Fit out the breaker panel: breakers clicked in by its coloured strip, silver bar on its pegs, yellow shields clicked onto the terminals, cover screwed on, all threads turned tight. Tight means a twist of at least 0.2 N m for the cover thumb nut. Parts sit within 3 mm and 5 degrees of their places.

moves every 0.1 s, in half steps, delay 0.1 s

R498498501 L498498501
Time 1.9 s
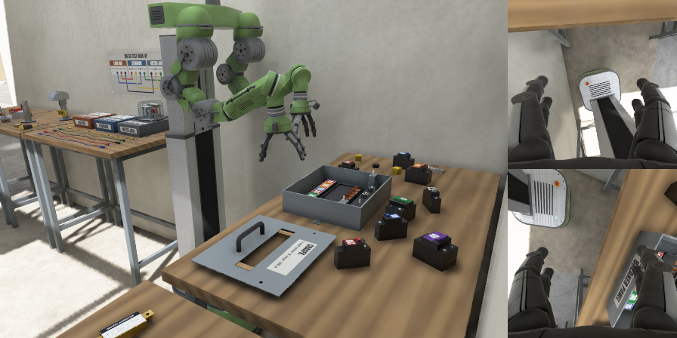C519 R522595565512599507595491470126t518426647i518574647m482574647r482426647e455560600 L548595636501599485434489426126t518574647i518426647m482426647r482574647e494563692

R498494501 L498494501
R498480501e500482500 L498480501e500482500
R498464501e500466500 L498464501e500466500
R498450501e500456500 L498452501e500456500
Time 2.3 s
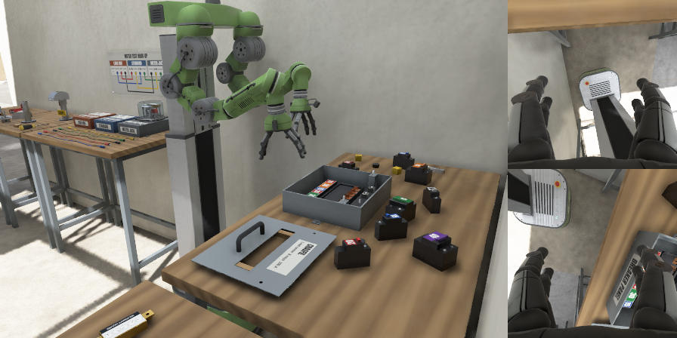C519 R523592565512599507595491470126t518426647i518574647m482574647r482426647e455559600 L548592636501599485434489426126t518574647i518426647m482426647r482574647e494562692

R498450501e500454500 L498450501e500454500
R498452501e500454500 L498452501e500454500
R498458501e498458501 L498460501e498458501
R498470501e498466501 L498470501e498466501
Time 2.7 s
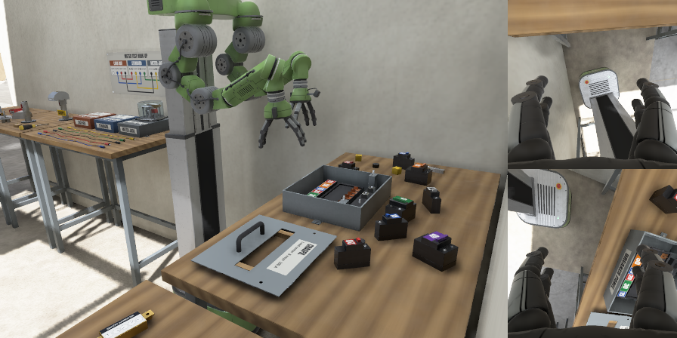C519 R522581565512599507595491470126t518426647i518574647m482574647r482426647e455549600 L548581636501599485434489426126t518574647i518426647m482426647r482574647e494551692

Re498484501 Le498482504
hold
R498498501
hold
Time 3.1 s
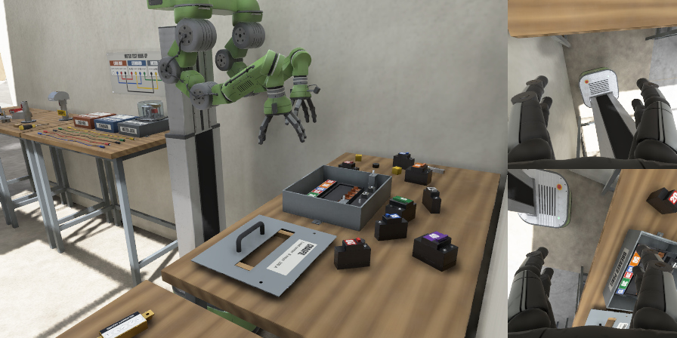C519 R522579565512599507595491470126t518426647i518574647m482574647r482426647e454544600 L548579636501599485434489426126t518574647i518426647m482426647r482574647e493547692

hold
hold
B505496498
B514490495
B524482492
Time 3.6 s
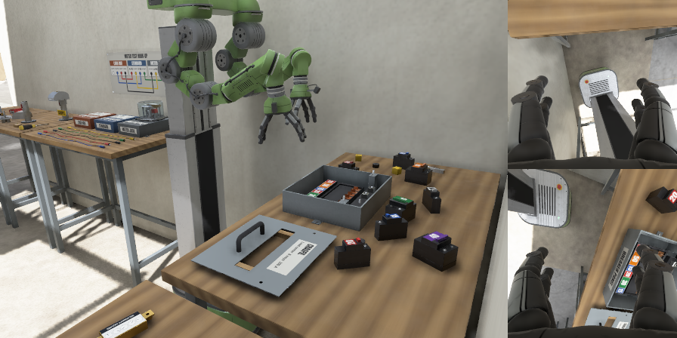C519 R522578564512599506595490470126t518426647i518574647m482574647r482426647e455544599 L548579635501599484433489426126t518574647i518426647m482426647r482574647e494547691

B533476489
B540470486
B546466484
B549463484
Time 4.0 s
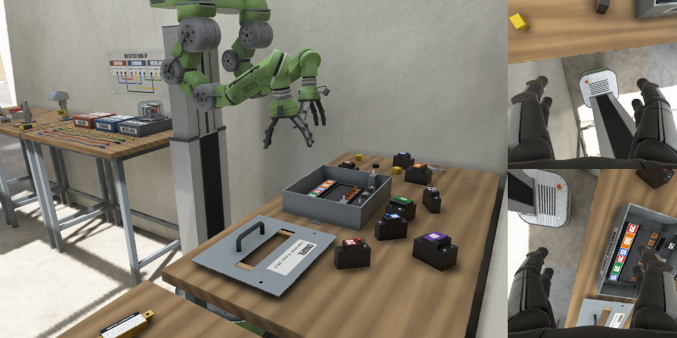C519 R527579544512599506594491466126t518426647i518574647m482574647r482426647e460544584 L555579614500599485431489429126t518574647i518426647m482426647r482574647e502547675

L498498501 B551462483
B550462483
B548464483
B543467485
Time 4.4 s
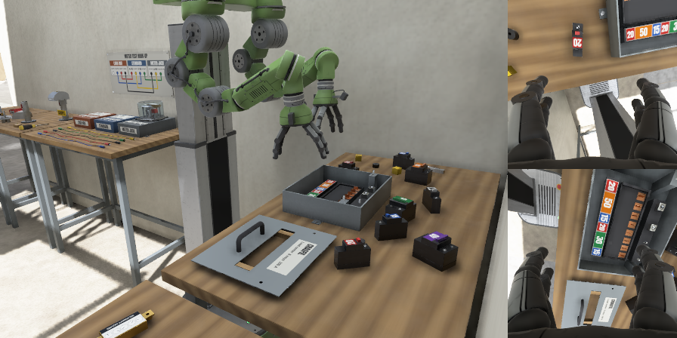C519 R533579514512599506592491462126t518426647i518574647m482574647r482426647e468544559 L565579583499599485427489432126t518574647i518426647m482426647r482574647e515547647

B538472487
B531477490
R498496508 B522484492
B512491496
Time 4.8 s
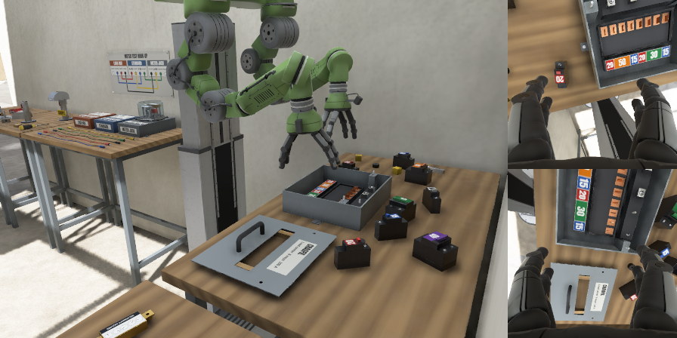C519 R536579493513599506590491458126t518426647i518574647m482574647r482426647e472544539 L570579560499599485425490435126t518574647i518426647m482426647r482574647e523547626

hold
hold
hold
hold
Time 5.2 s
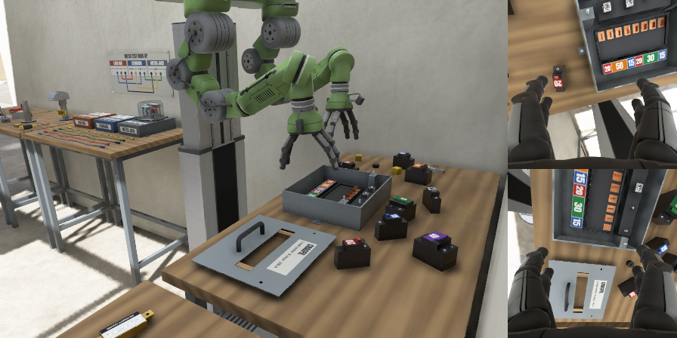C519 R536579492513599505590490458126t518426647i518574647m482574647r482426647e473544536 L570579559499599485424489435126t518574647i518426647m482426647r482574647e524547622

hold
hold
hold
hold
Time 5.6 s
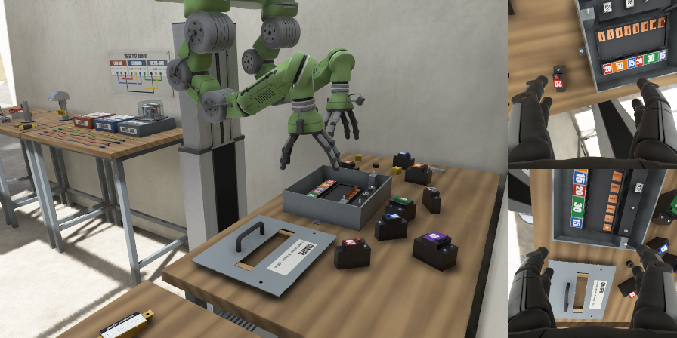C519 R536579492513599505590491458126t518426647i518574647m482574647r482426647e474544535 L571579559499599485424489435126t518574647i518426647m482426647r482574647e525547622

hold
hold
L499500503
R500500500 L505502501501498497500
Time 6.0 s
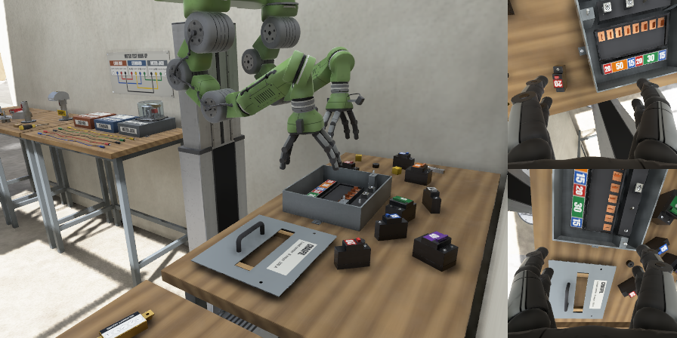C519 R536579492513599505590491458126t518426647i518574647m482574647r482426647e474544535 L571579559499599485424489436126t518574647i518426647m482426647r482574647e524547622

L514502504501494495500
L523504507504490491500
L534506510506486487500
L543508514506482483500e502502496
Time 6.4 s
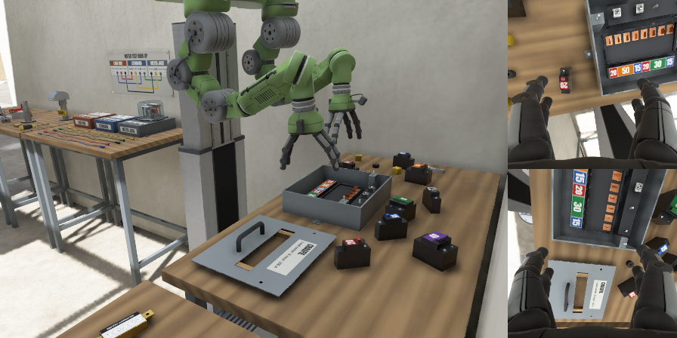C519 R536579492513599505590491458126t518426647i518574647m482574647r482426647e474544535 L575580560505599487428495431126t518574647i518426647m482426647r482574647e525548621

L553508519506478478500e502500499
L563506521507474473500e502504496
L572502523507470468500e504506495
L580496525506468464500e506506494
